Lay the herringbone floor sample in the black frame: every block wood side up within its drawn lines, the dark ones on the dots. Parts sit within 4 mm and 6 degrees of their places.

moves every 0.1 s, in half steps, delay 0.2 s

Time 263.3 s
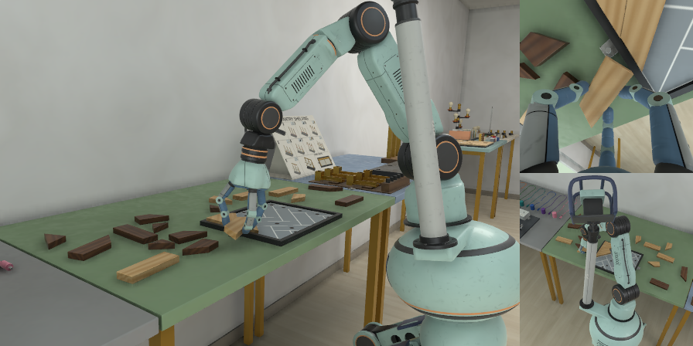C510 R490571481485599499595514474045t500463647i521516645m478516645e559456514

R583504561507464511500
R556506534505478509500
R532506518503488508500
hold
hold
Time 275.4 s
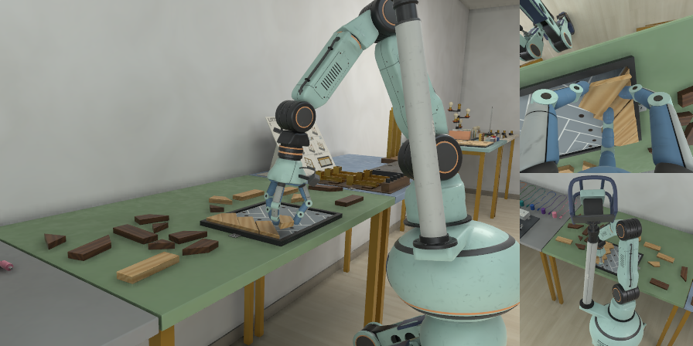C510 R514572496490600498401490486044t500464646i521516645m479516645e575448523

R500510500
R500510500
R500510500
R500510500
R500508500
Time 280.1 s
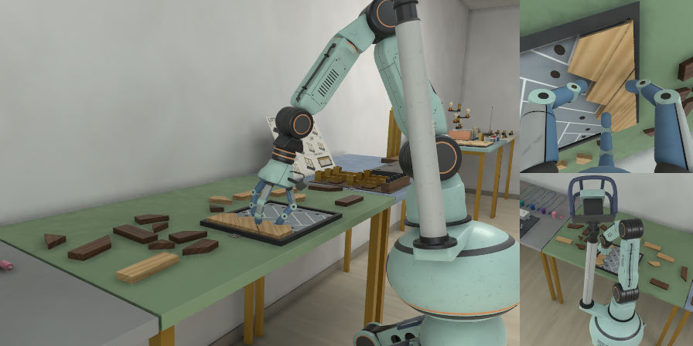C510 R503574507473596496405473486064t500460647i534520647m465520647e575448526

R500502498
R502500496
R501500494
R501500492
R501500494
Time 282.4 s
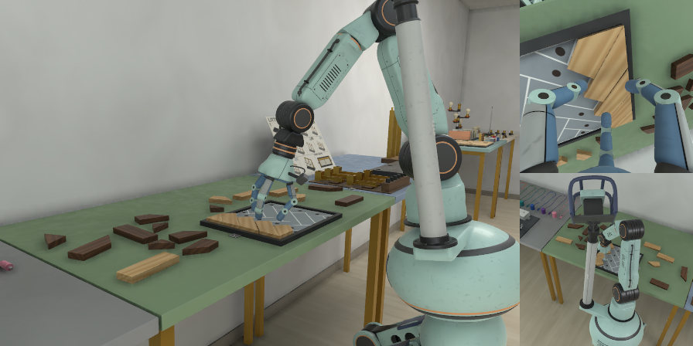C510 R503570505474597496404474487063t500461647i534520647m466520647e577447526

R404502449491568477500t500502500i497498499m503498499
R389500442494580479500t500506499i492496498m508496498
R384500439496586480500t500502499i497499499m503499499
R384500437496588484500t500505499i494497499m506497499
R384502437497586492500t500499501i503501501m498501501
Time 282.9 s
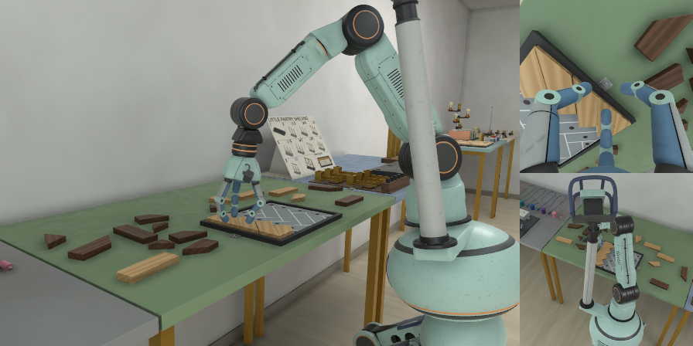C510 R483570494492600500408493540047t500468646i527515646m473515646e555459518

R387504440498584498500t500499501
R399510447500576502500
R414516455500564504500
R442516470500542504500
R470512487498522504500
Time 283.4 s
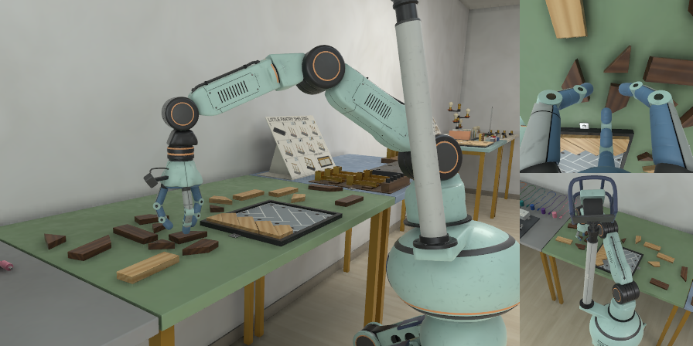C510 R453571478502600500463500593045t500469647i526515646m474515646e531485504

R487506495
R496502500500502502500
hold
hold
R498498500
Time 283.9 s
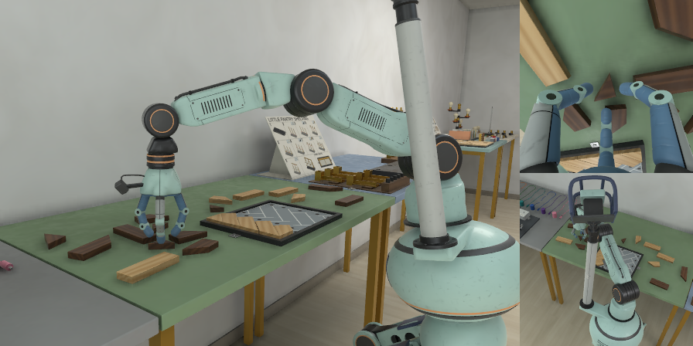C510 R445574474500600500484500599045t500469647i527515647m474515646e526496500

hold
R500500500
hold
Rt500505500i496498500m504498500
R500504502500498500500
R498508502t500505500i496498500m504498500
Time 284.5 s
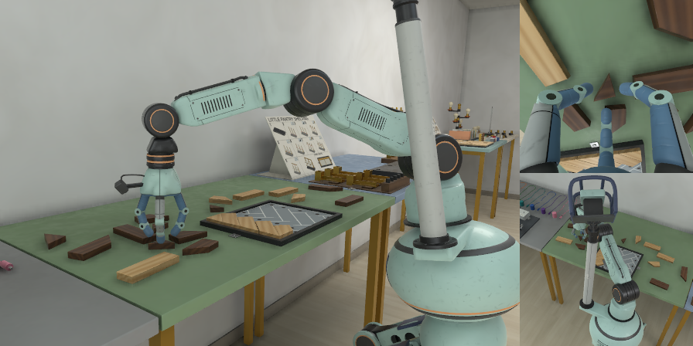C510 R445574474500600500484500599045t500469647i527515647m474515647e526496500

R498512502500498500500t500501500i499499500m501499500
R500516502t500504498i494497498m505497498
R500516502498498500500t500502500i498499500m502499500
R500514500t500503499i496498499m504498499
R500510500t500502501i498499501m502499501
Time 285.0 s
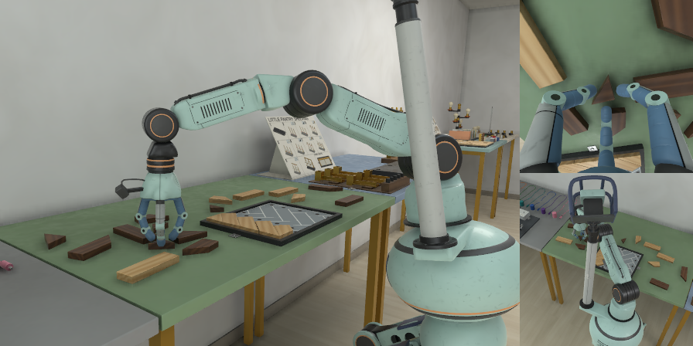C510 R445577474500600500482500598033t500476646i521512646m479512646e526497500

Rt500501499i497498499m503499499
R500502500t500503501i498499501m502499501
Rt500504501i497498501m503498501
Rt500503501
Rt500505500i496498500m504497500
Rt500502499i498499499m502499499
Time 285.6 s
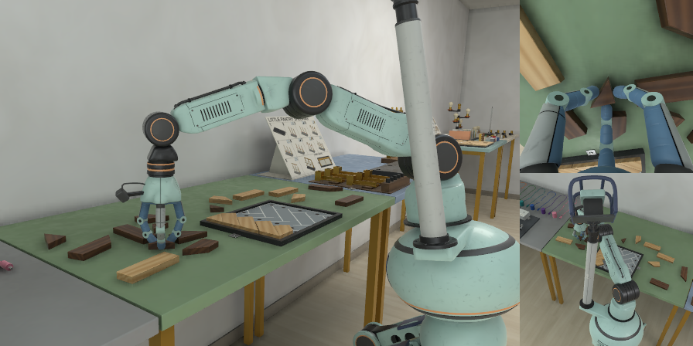C510 R444579475500600499482501598025t500480647i518510647m482510647e525497500

Rt500505498i494496497m506496497
Rt500508496i490494494m510494494
R500498500t500509496i488493494m512493494
R500488500
R502476500i490494495m510494495
R510468503500498500500t500509496
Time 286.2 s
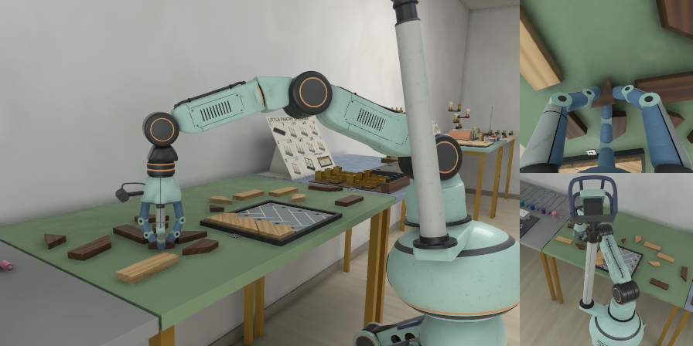C510 R445579475500600499482501598020t500482647i516509646m485509646e525497500

R523464509502494500500
R553472522502484500500
R584484533500476500500
R609492542500472500500
R620498545500468500500
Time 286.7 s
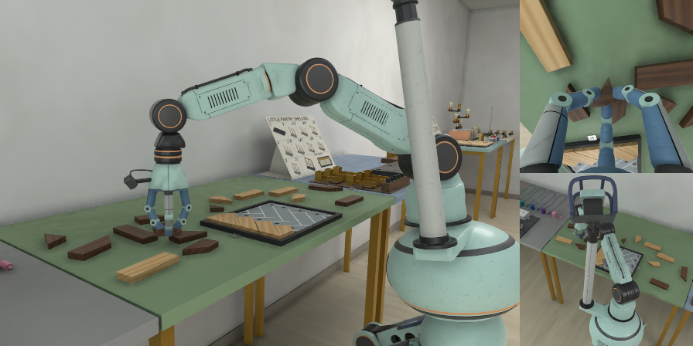C510 R450572477500600500476500597020t500482646i515509646m485509646e530487503

R624500546500466502500
R626500548499466506500
R628500548499466510500
R628500548499466512500
R626500548501468512500
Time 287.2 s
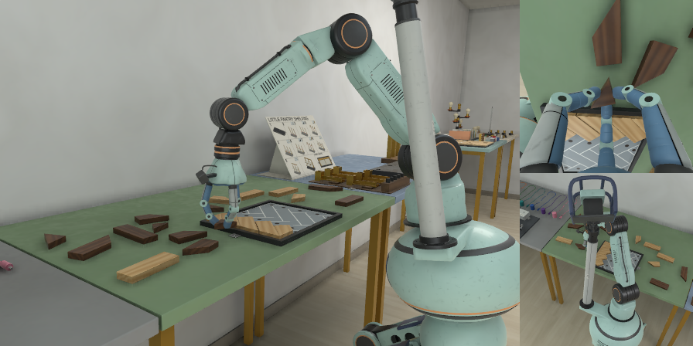C510 R482571489495600499449499586020t500482646i515509646m485509646e553461515

R624500548502468514500
R613502542501470512500
R594502534501476510500
R561502523501484508500
R534500512500492504500
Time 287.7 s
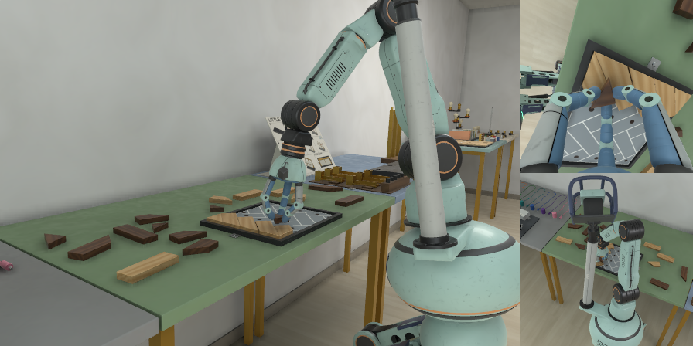C510 R515571501482598496426489566020t500482646i515509646m485509646e581446526

R511500505502498502500
R502502500502500500500
hold
R500500500
hold
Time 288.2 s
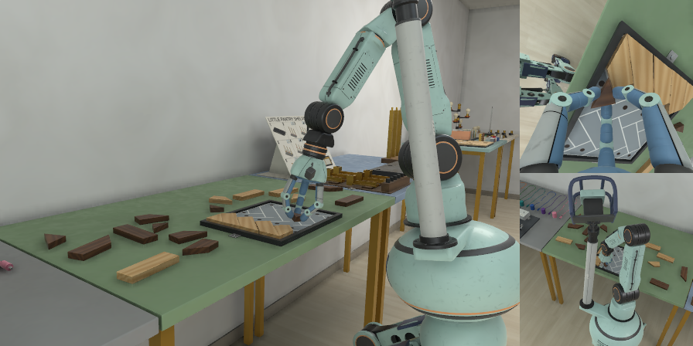C510 R524571504478597495422485560020t500482646i515509646m485509646e590444528

hold
hold
R498502500
R498504500i491493495m509493495
R500506500
R500510498
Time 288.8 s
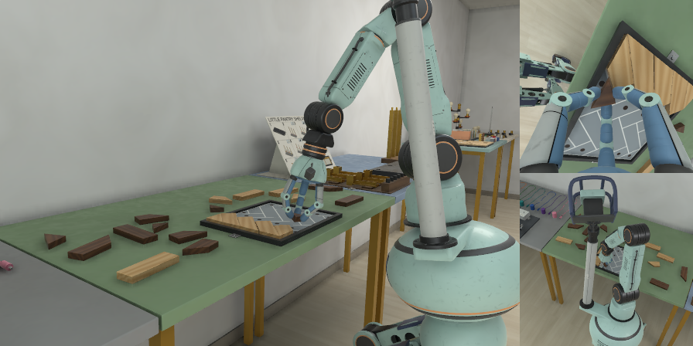C510 R524571504478597495422485560020t500482646i515509646m485509646e590444528

R500512498
R500512500
R500512500
R500512500
R500508500
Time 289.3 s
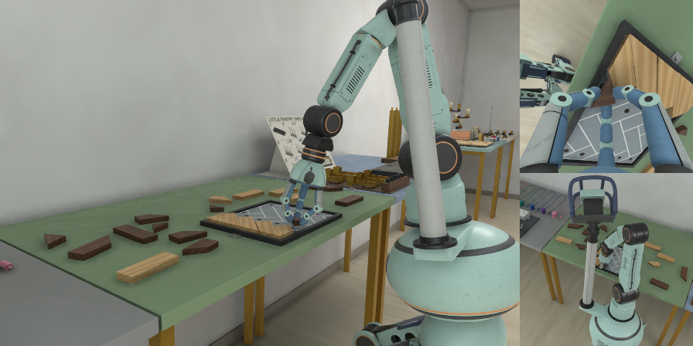C510 R524574504478597495422485560020t500482646i516509646m485509646e587444528

R500504500
R500502498
R500502496
R497500494
R497500494t500507497i493495496m507495496
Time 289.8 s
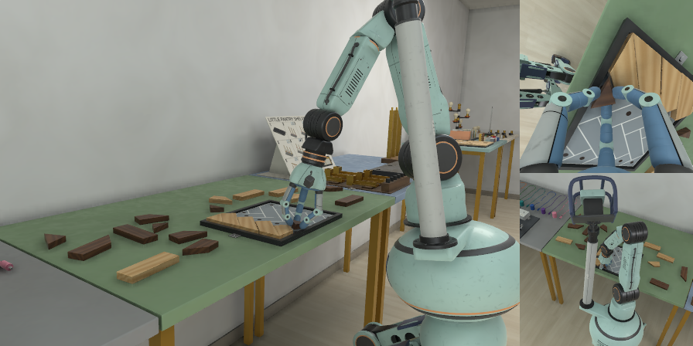C510 R524576504478597495422485560020t500482646i516509646m485509646e585445527

R500500496t500502499i498498499m502498499
R500500498t500499500i501501500m499501500
Rt500497500i503502500m497502500
hold
hold
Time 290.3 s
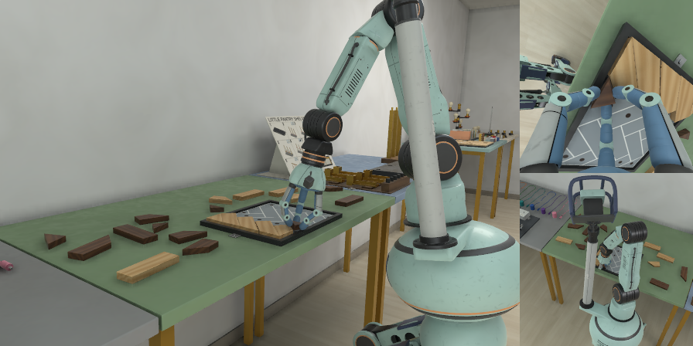C510 R523576503478597495422485560022t500481647i516509646m484509646e585445527

Rt500499500
R500500498m499500500
hold
R500498496
hold
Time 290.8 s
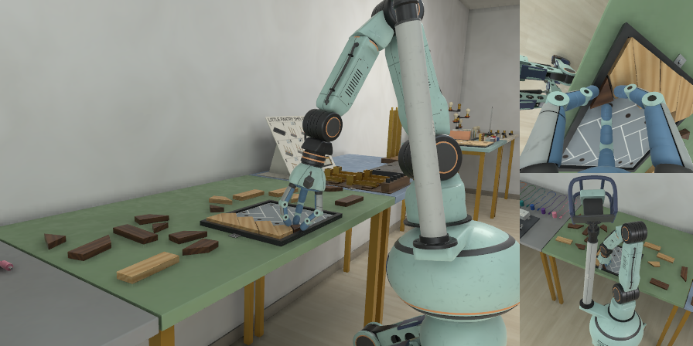C510 R523576503478597495422485560027t500478647i519511646m482511646e584445527

hold
hold
R500492502t500488500i511506500m490506500
R501484506t500479500i518511500m482511500
R504480516498502498500i517510500m483510500
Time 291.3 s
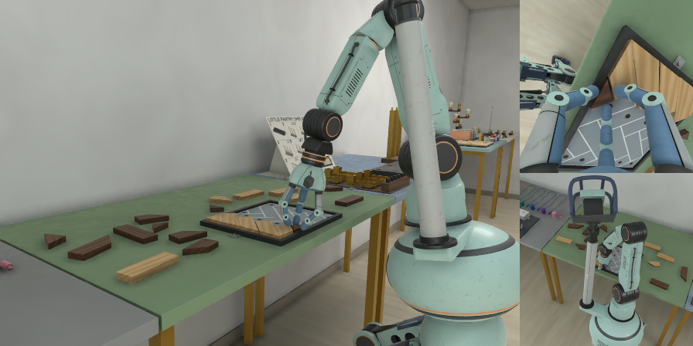C510 R523575502478597495422485560028t500478647i519511646m481511646e585445527

R507482527499508494500
R512488557499516490500
R522496588498524486500
R529500615500532482500
R532500625502536480500
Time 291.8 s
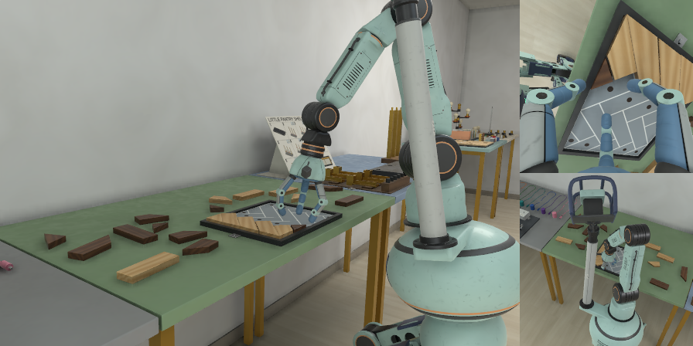C510 R525571509482598495425489565069t500458647i537521646m463521646e591444529

R534502627502538480500
R535502629504538483500
R537502631505538487500
R537502633503538492500
R537502631504536496500
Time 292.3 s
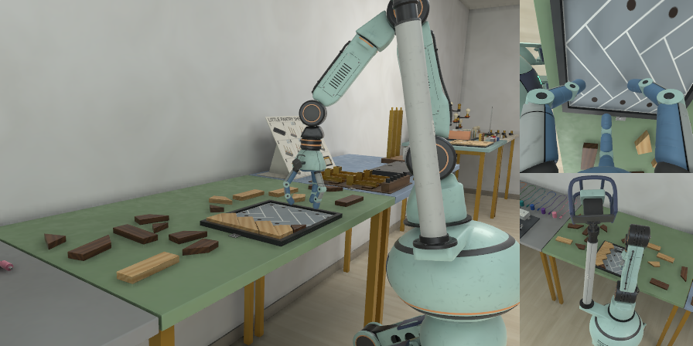C510 R535571546498600498452501588070t500457647i537522646m463522646e592444530

R539502630504538498500
R539502630504538498500
R539502628502538498500
R539502628502538498500
R539502632502538498500
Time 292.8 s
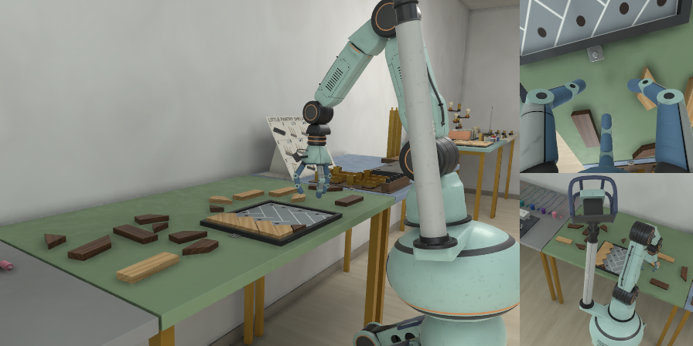C510 R544571577500600498482502598070t500457647i537522646m463522646e587446536

R541502632502538498500
R541502630500538500500
R539502630500538500500
R538506624500536498500
R535512615500534498500
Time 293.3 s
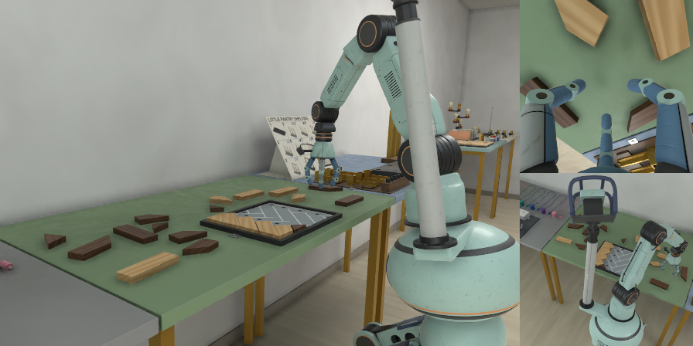C510 R556571615499600497521504598070t500457647i537522646m463522646e582453554

R529516597500528498500
R519516562502518500500
R510514531502510500500
R503508512
hold
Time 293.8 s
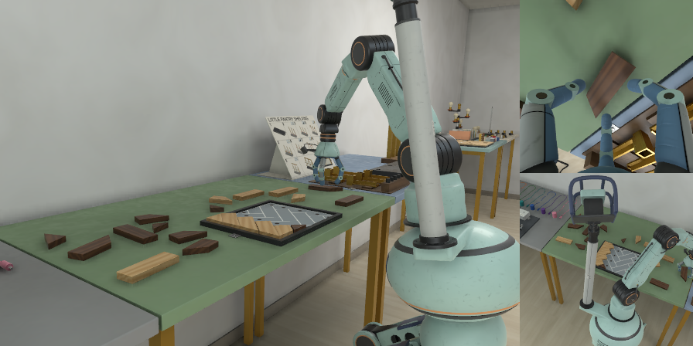C510 R563574640498600496545504589070t500457647i537522646m463522646e582463572

hold
hold
hold
R496504500
R492508501
R492512501
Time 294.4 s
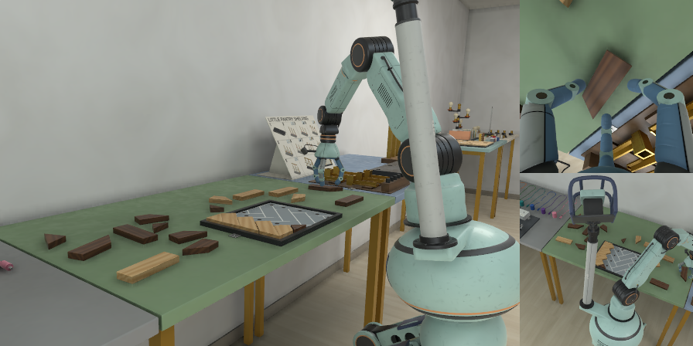C510 R564575641499600496546504589070t500457647i537522646m463522646e582464573

R496514500
R498514500
R500512498
R500508498t500504499i495497499m505497499
Rt500505500i496498500m504498500
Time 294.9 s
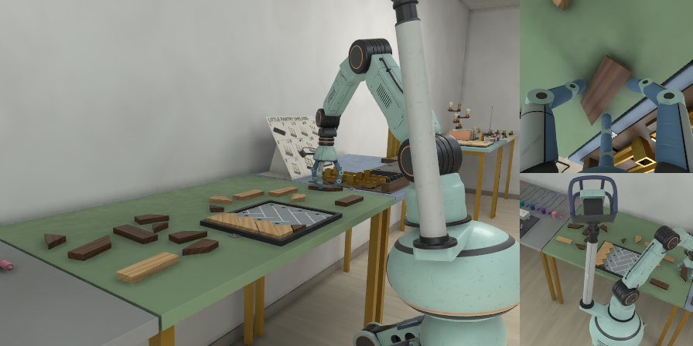C510 R562578641499600496545504589070t500457647i537522646m463522646e581466575

Rt500505500i496498500m504498500
Rt500504501i497498501m503498501
Rt500505500i497498500m504498500
Rt500505500i496497500m504497500
Rt500500499i496497500m500499500
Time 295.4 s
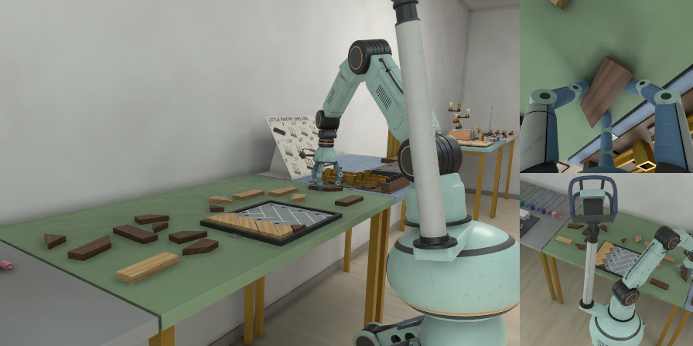C510 R562579640499600496545504589060t500463647i533519646m467519646e581466575

Rt500499500i496497500m499500500
Rt500502500i500499500m501499500
Rt500507499i497498499m506496499
Rt500511497i493495497m510494497
Rt500512497i490493497m511492497
R500490500i491492497m508493497
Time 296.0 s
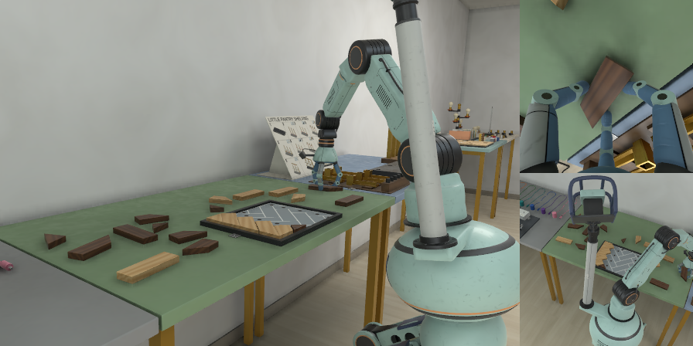C510 R562579640499600496545504589056t500464647i530518647m469519647e581466575

R500478500t500512497m505492498
R497468494502500500500t500511497i493493497m506493497
R494466485
R487472457502494500500
R478484430502490500500
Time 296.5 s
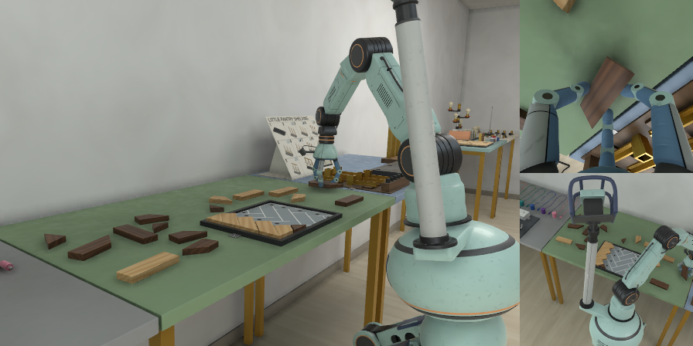C510 R562576640499600497546504589048t500465647i525517646m475517645e581464573

R467492403502486500500
R463496389502484500500
R461498384502484498500
R460500380500484498500i496493498
R462500381500484500500
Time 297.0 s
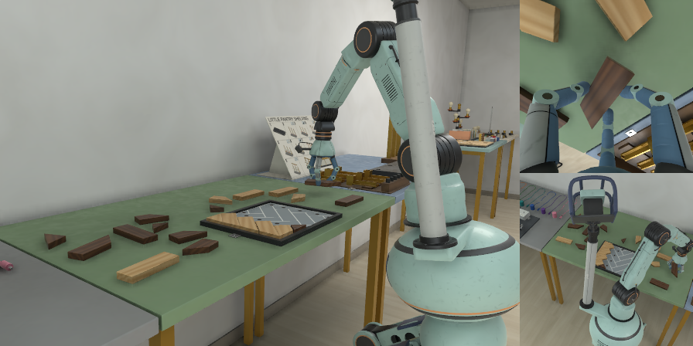C510 R555571620499600500536501593046t500465647i523517645m476517645e582455557

R460500380500482500500
R460500378498482500500
R460500380496484500500
R460498380496484500500
R461498384496484500500
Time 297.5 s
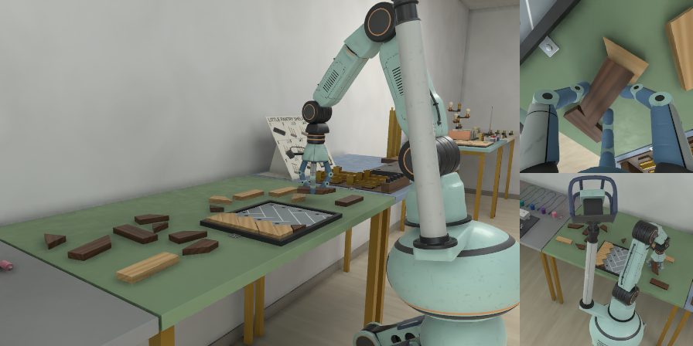C510 R545571587501600501521499598046t500465647i523517645m476517645e585447540

R460500380492482501500
R460500380488482499500
R460500380482484500500i497492498m504493498
R458502382480484500500
R459502384478484500500
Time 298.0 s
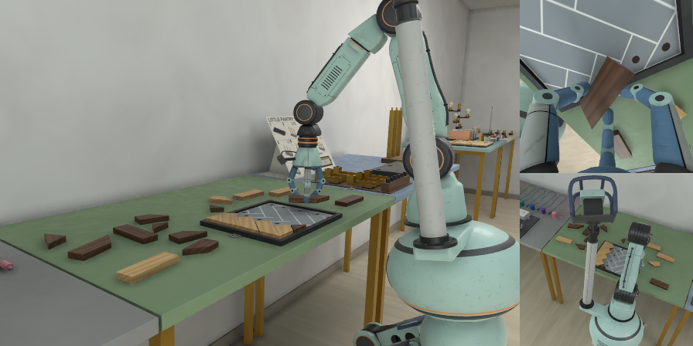C510 R534571554501600497505503600046t500465647i523517645m476517645e588445533

R461500384478484500500i496494498m505494498
R464502395478486500500
R470504415480488500500
R480504448484492500500
R489504473
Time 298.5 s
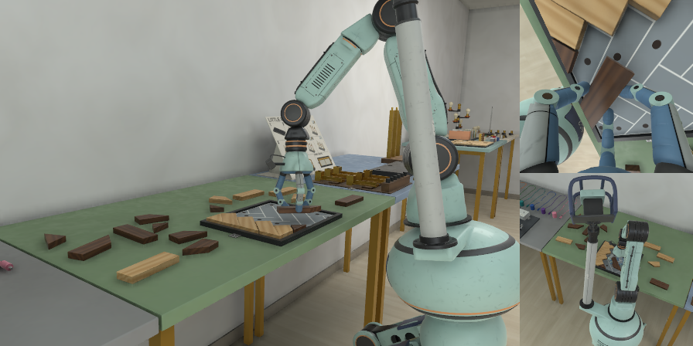C510 R525571523503598480490520598046t500465647i523517645m477517645e581447531

R493504491494500501500
R496502498496500500500
hold
hold
hold
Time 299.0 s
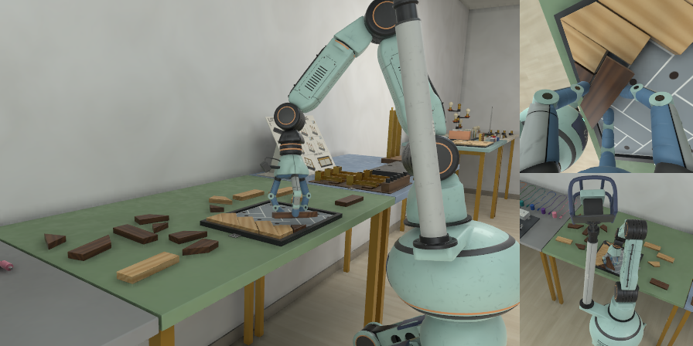C510 R522572515504596473487527595046t500465647i523517645m477518645e577448531

R498502498498500500500i496493498m504493498
R498504498496500498500
R498506500
R498508500
R498512498
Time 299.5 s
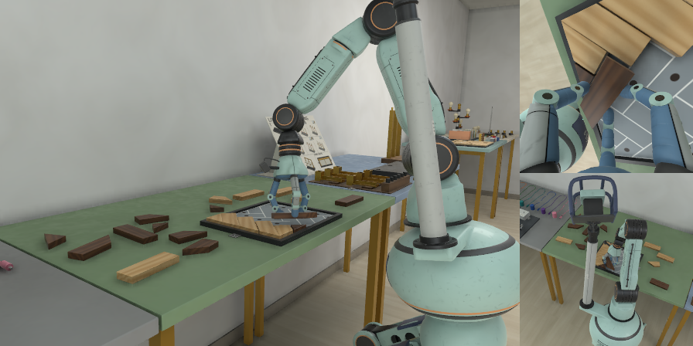C510 R521573515504596471487530595046t500465647i523517645m477517645e576448531

R500514500
R500514500
R500510500
R500508500
R500506500
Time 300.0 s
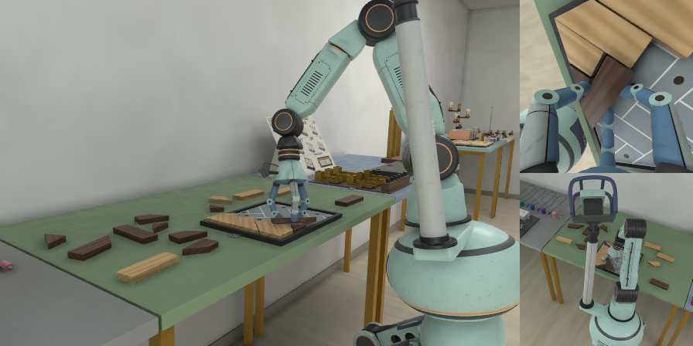C510 R521576515505595471487530595046t500465647i523517645m477517645e573450532

R500502498m503492498
R500500496
R497500494
R497500494i496494498m504494498
R498500496t500507498i499496499m501496499
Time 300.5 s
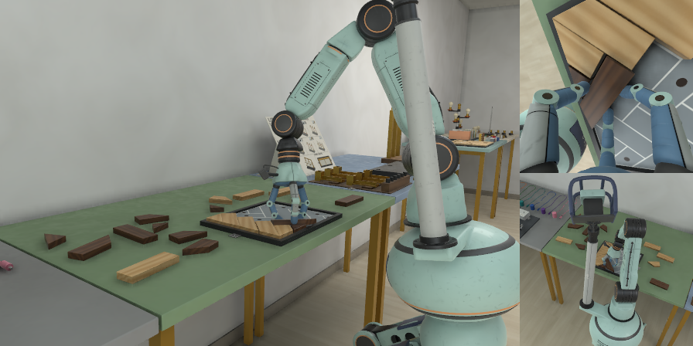C510 R521577515505596471487530595046t500465647i523517645m477517645e572450532

R500500498t500501499i506500501m494500501
Rt500496500i511502502m489502502
Rt500496500i511503502m489502502
Rt500497500i511502501m490502501
Ri509502501m492503501
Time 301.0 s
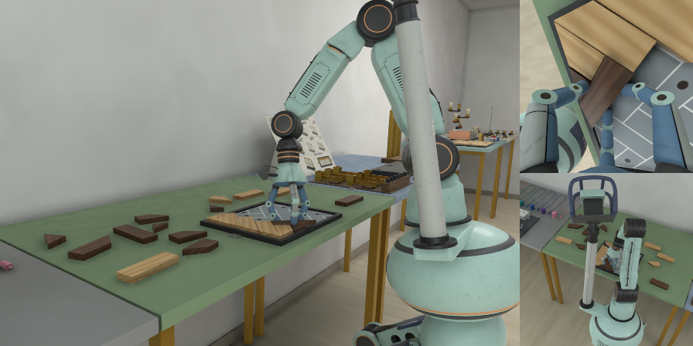C510 R521577514504596471487530595054t500462647i528518646m471518646e572450532

Ri507502501
Rm495503501
R500500500i504503501
R500496498
Ri502502500
R502500496i498500500m502500500
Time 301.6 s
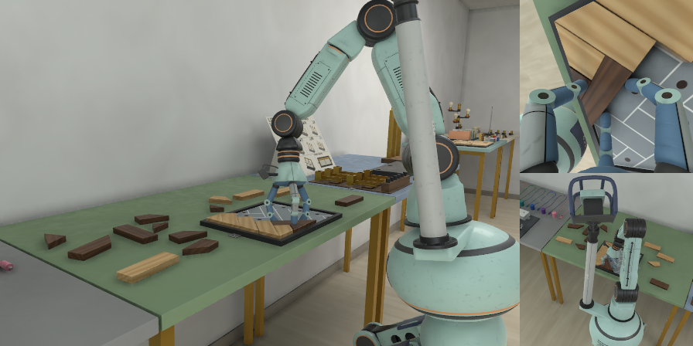C510 R521577514504596471487529595066t500460647i537519647m464520647e573450532

Ri496499500m504499500
Ri496499500
hold
hold
R498490504t500497500i502501499m498501499
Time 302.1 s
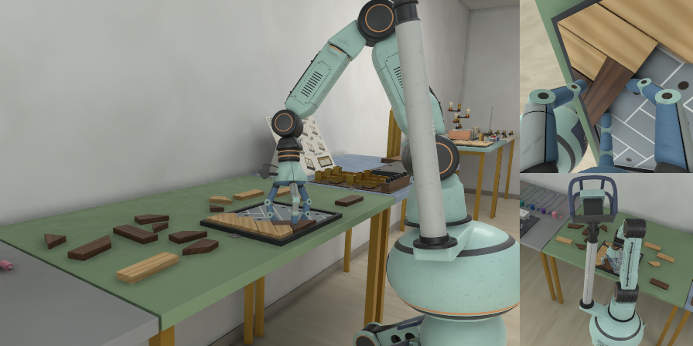C510 R521576513505596471487530595066t500460647i535521647m465521647e573450531

R499480506
R501474508
R504472514504496502500
R512482539513490505500
R522494568519484506500
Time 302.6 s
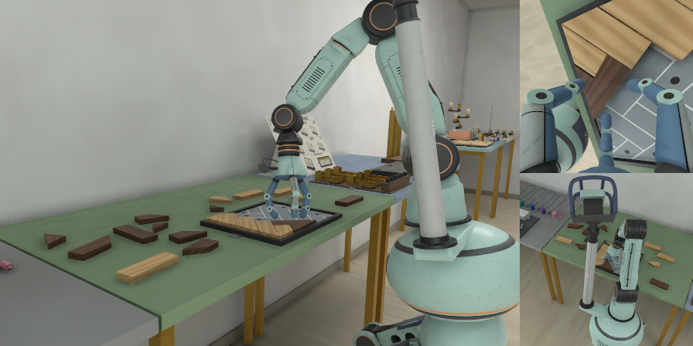C510 R521572515504596471486529595069t500457647i537521646m463521646e576449531

R531498595521478508500
R539498614523474507500
R550500619525472505500
R558502620523470505500
R568502617517468504500
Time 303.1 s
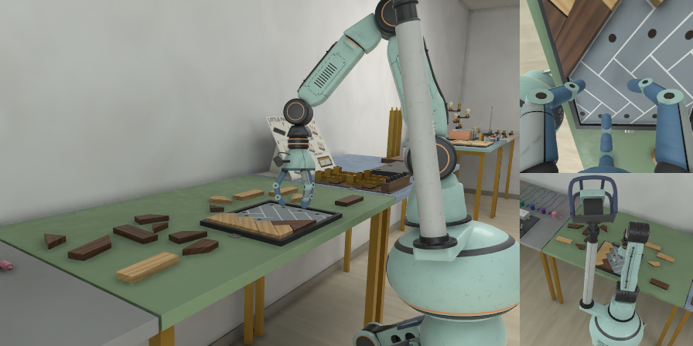C510 R528570538502599488467511594070t500457647i537521646m463521646e585446532

R573500612510470501500
R581500608506470497500
R588502601502470496500
R597502596502470496500
R600504587502470498500
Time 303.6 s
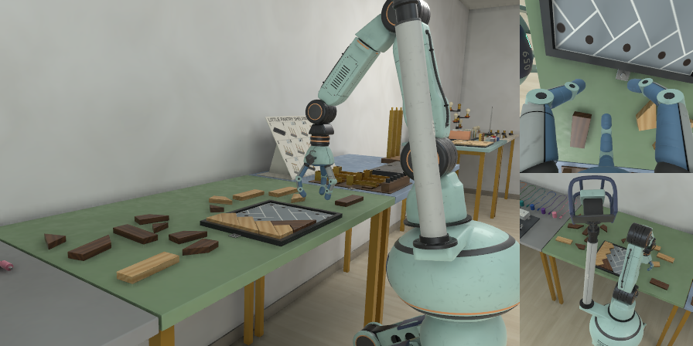C510 R548571568500600498442502581070t500457647i537521646m463521646e592444532

R595512576500472496500
R581518561500478496500
R555518540500486498500
R528514519502492498500
R511508509
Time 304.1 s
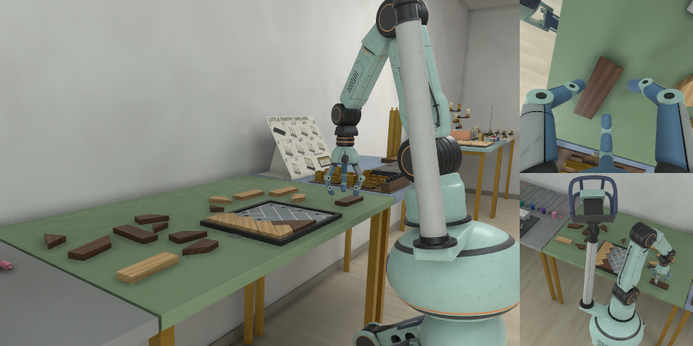C510 R570573587502600497425503566070t500457647i537521646m463521646e591445536

hold
R500502500
hold
hold
hold
